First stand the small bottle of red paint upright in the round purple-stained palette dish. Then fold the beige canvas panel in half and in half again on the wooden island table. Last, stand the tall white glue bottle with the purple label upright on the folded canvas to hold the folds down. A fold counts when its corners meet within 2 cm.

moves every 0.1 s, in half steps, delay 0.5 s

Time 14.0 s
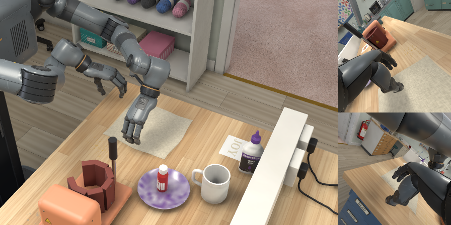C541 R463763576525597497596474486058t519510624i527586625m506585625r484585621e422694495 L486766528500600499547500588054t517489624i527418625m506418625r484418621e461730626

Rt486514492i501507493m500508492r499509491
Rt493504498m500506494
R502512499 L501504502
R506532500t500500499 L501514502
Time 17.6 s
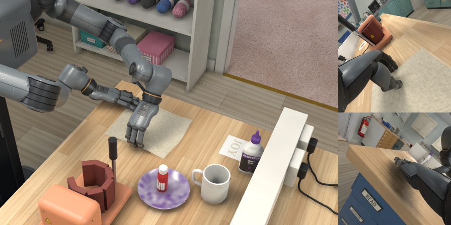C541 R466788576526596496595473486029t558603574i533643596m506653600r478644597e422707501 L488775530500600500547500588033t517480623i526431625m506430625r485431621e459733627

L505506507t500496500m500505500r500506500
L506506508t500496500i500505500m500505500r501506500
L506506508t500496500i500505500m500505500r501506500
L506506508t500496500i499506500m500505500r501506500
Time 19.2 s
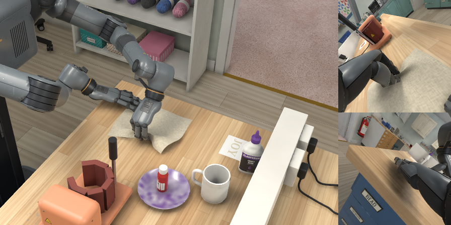C541 R466788576527596496595473486028t558603574i533643596m506653601r478644597e422707501 L490775534500600499547500588000t517466624i524451625m506449625r487452621e459733629

L526442546486500508500
L532458556482500510500
L536478565481502512500
L537504567481500512500
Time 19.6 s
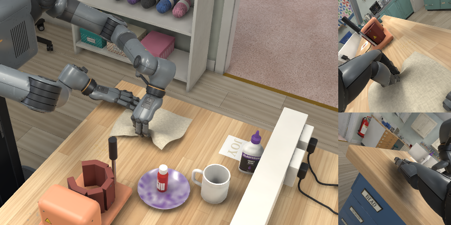C541 R466788576527596496595473486029t558603574i533643596m506653601r478644597e422707501 L491768536499600497547503588000t516466624i524451624m506450625r487452621e460731632

L534530560482500510500
L528544545486500508500
L518546527492500506500
L508542514497500503500
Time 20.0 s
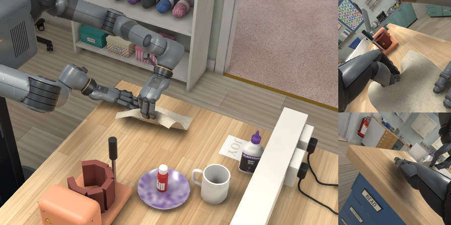C541 R466788576527596496595473486029t558603574i533643596m506653602r478644597e422707501 L496757546493599486547516587000t516465624i524451625m506450625r487452621e458729639

L502534506
L502526504500500500500
hold
Rm500494505
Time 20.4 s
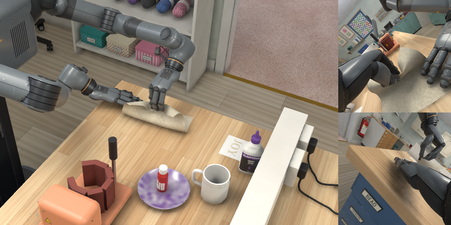C541 R466788576527596496595473486029t558603574i533643596m506653602r478644597e422707501 L503763557486596474545529584000t516466624i524451625m506450625r487452621e455732642

hold
hold
Rm500495505
L500502500500498500500
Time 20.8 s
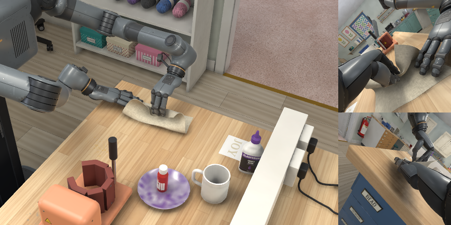C541 R466788576527596496595473486029t558603574i533643596m506653602r478644597e422707501 L503769559485595473545531584000t516466624i524451625m506450625r487452621e454734642

Rm500495506 L500506504498492501500
L499510509496486502500
L499512509494482502500
L501516508496484502500
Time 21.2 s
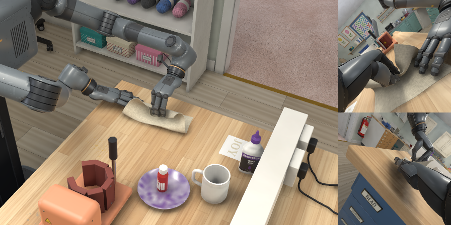C541 R466788576527596496595473486028t558603574i533643596m506653601r478644597e422707501 L503769559486595473545531584000t516466624i524451625m506450625r487452621e454734642

L500520504498490501500
R500500500 L501520502
R500492500 L500514500
R502484499 Le502496504
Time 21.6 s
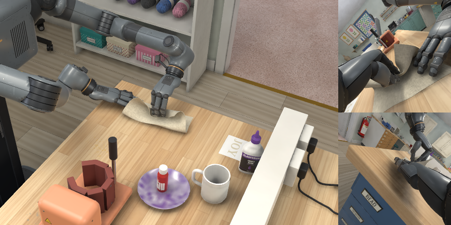C541 R466788576527596496595473486028t558603574i533643596m506653601r478644597e422707501 L503771560487594469537533587000t516466624i524451625m506450625r487452621e450735645

R502484499
R494486500m500502499
R473492503m500504496e502496504
R450496506m500504495e501498502
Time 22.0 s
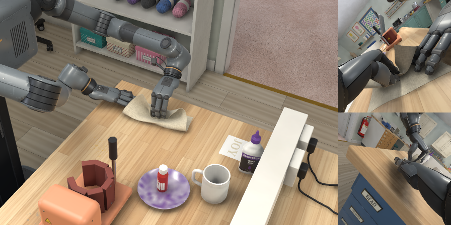C541 R466787576526596496595473486028t558603574i533643596m506651603r478644597e422707501 L503773561489594468533534588000t516465624i524451625m506450625r487452621e448737647

R430496503m500501498e499506503
R430494493500496500500m500499500e497500488
R453494466500482500500m500503496e494476459
R478492442498468501500e488448431
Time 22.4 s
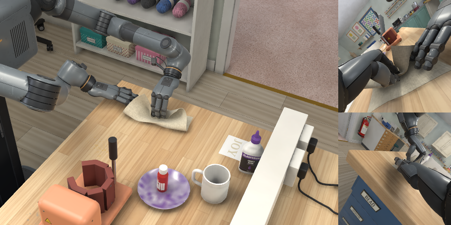C541 R463784577526597497596474486028t558603574i533643596m506651604r478644597e422705500 L503773561489594468533534588000t516465624i524451625m506449625r487452621e449736647

R489490428498462501500e478432412
R493488422501462502500e466430408
R493488422501462502500e455430408
R493490422501462502500e445436417
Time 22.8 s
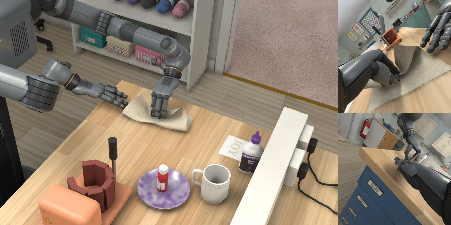C541 R450783574526596498596474492026t558603574i533643596m506648608r478644597e422703496 L503773561489594468533534588000t516465624i524451625m506449625r487452621e449736647

R496490424501462502500m500499500
R501488426500462500500m500503496e420464412
R510490431500462500500m500504495e413484417
R527492435501464502500
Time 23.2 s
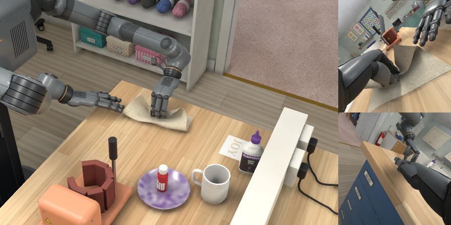C541 R448780559526596505594474520027t558603574i533643596m506650606r478644597e415689477 L503774561489594468533534588000t516465624i524451625m506449625r487452621e449736647

R559492438501470502500
R588492441500474500500
R602494448498478501500m500499500
R603496461498482501500m500503496
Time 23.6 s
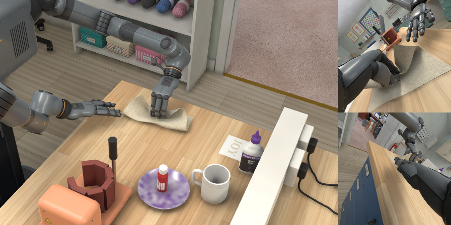C541 R447778543524596513585473546026t558603574i533643596m506649607r478644597e399681459 L503773561489594468533534588000t516465624i524451625m506449625r487452621e449736647

R596498486501486502500
R582506509503490501500
R562516528e539546531
R543528534e535538531
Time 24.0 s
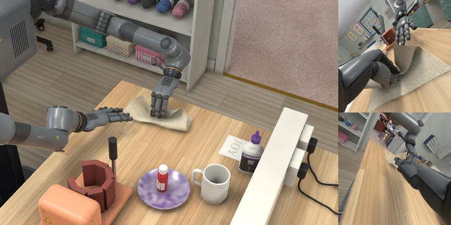C541 R463776531520597516573474563027t558603574i533643596m506649606r478644597e388688451 L503773561489594468533534588000t516465624i524451625m506449625r487452621e449736647

R522540521m500499500
R507548506m500503496
R502544499m500504495
R502532499
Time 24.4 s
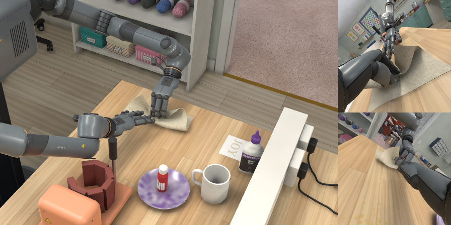C541 R480777532518597519568474568027t558603574i533643596m506650606r478644597e394701456 L503774561489594468533534588000t516465624i524451625m506449625r487452621e449736647

R500520500m500503495
Rm500500498
Rm500500498
R500504500m500500497
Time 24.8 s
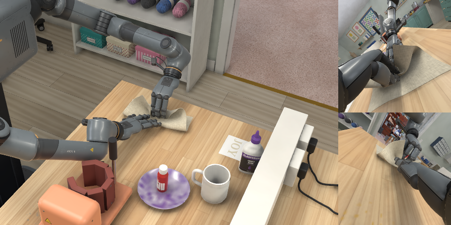C541 R483786535518597519568474568027t558603574i533643596m506651605r478644597e396710460 L503773561489594468533534588000t516465624i524451625m506450625r487452621e449736647

L500508500t504474490i499516493m500509496r500499500
Rm500500496 L501502502t502488496i500500499m500497499r499489502
Rm500499499 L502498506t501508499i502481501m500481500r498478502
Rm500501499 L502494506t501521500i503472500m500471499r497468501
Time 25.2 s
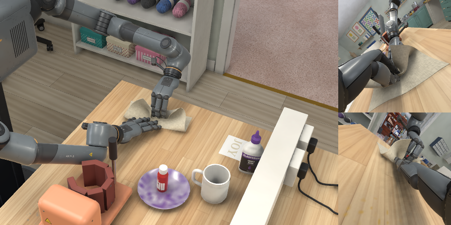C541 R483788535519596519569473568029t558603574i533643596m506653602r478644597e395712460 L503773561489594468533534588000t516465624i524451625m506450625r487452621e449736647

Rm500502498 L502492506t500526501i503470499m500474500r498477499
Ri500499501m500498504 L502492506t500518501i502482499m500485500r499489498
Rm500500502 L502496506t500512500m500495500r500496498
L504498505t500508499
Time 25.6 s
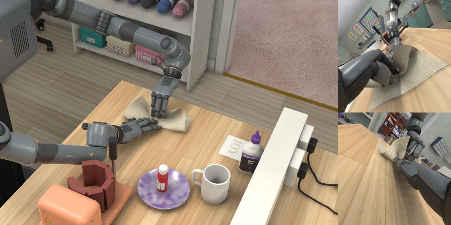C541 R483789535518596519568474568029t558603574i533643596m506654597r478644597e396712460 L503773561488594468533534588002t516464623i524447626m506444625r487443622e449736647

Rm500498504 L505492507
Rm500497504 L504474509
L504458509t500499500
L504450509t500497501
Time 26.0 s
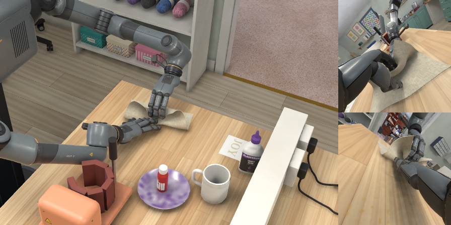C541 R483788535518597519569474568029t558603574i533643596m506655598r478644597e396712460 L504772562488594468533534588049t517485624i527420625m506419625r485421621e449735648

L506450508502498499500
L506456504508492499500
Rm500499502 L506458500516488496500t500499500
L507460495521486493500
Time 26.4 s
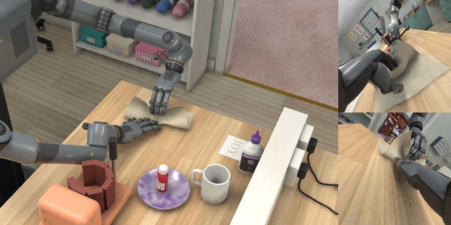C541 R483788535518597519569474568029t558603574i533643597m506654600r478644597e396712460 L505767564488594468533534588055t517491623i527420625m506419625r484419621e450733649

Rm500498502 L507462495521484493500
Rm500498502 L504472494517486495500
L505482496512492497500
Rm500498502 L504492498
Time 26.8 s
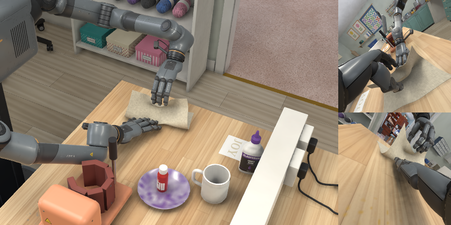C541 R483788535518596519569474568029t558603574i533643597m506654600r478644597e396712460 L506757565491596473529528592052t517488624i527420625m506419625r484419621e451729652

hold
Rm500497503
hold
hold
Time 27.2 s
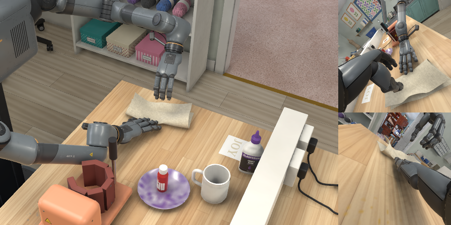C541 R483788535518596519569474568029t558603574i533643597m506654601r478644597e396712460 L508750565497599486521515597051t517487624i527420625m506419625r484419621e454724653

hold
hold
hold
Rm500497503
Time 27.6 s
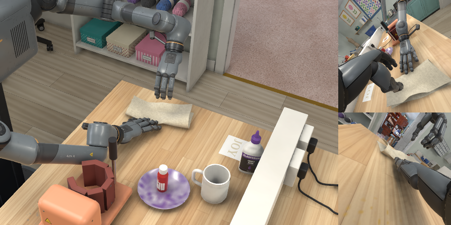C541 R483788535518596519568474568028t558603574i533643597m506653601r478644597e396712460 L508750565497599486521514597051t517487624i527420625m506419625r484419621e454724652

hold
Rm500497504
hold
hold
